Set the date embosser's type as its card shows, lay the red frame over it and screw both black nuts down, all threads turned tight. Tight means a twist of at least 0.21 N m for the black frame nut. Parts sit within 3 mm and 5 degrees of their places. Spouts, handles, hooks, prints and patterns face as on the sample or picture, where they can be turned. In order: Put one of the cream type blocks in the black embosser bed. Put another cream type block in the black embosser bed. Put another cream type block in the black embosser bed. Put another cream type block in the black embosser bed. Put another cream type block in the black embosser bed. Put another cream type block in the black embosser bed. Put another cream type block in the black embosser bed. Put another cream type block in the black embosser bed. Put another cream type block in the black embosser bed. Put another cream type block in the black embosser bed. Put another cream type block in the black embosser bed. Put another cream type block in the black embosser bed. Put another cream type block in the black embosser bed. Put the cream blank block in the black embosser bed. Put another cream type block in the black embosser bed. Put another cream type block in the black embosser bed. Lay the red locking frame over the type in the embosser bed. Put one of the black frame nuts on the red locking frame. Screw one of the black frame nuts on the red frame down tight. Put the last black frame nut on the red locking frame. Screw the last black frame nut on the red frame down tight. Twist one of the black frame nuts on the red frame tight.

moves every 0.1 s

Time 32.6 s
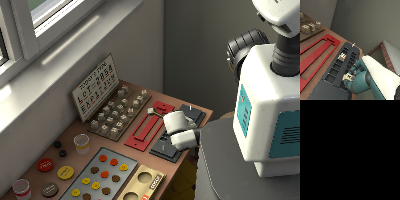C543 R517814540490599508550498587005t515532624i516560625m507545563r490542556l478541551e588751510

hold
hold
R499498499t502511497i502489496r500501500
Rt501504499i501496499
Rt500499500i500501500r500499500
R499497499t500497500i500503500r500499500
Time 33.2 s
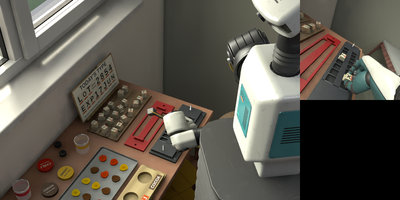C543 R517814540490599508550498587007t515531624i516561626m507545563r490542556l478541551e588752510

R499494499t499496500i499504500
R499489500t500497500
R496482501t500499500i499503500m500500502r500499502l500499501
R491477503500499500500t500499500i500502500m500498506r500498503l500499503
R480481507500497500500m499499504r500499506l501498504
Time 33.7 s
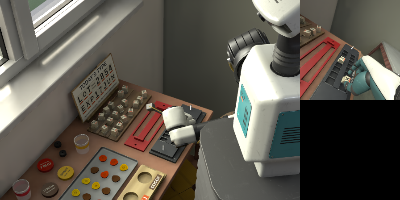C543 R516807541490599508550498587013t515528624i515566626m507545565r490541558l478540552e587751512

R469490512500495500500m499499507l501499505
R459496516500494500500r500500503
R453498518500493500500m500500505r500500502l500500503
R451498519500492500500r500500502
R452498519500492501500m500500502r500500502l500500502
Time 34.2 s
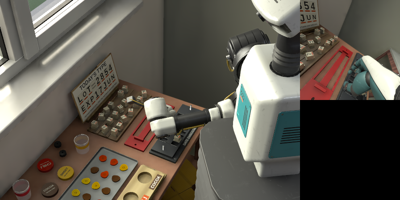C543 R496805549489599506540499592013t515527624i515567626m506543573r490540564l478539558e571753520

R452498519500492501500r500500502
R452499519500493501500m500500501
R452498519500492500500r500500501l501500501
R452498519500492500500
R452498519500492501500
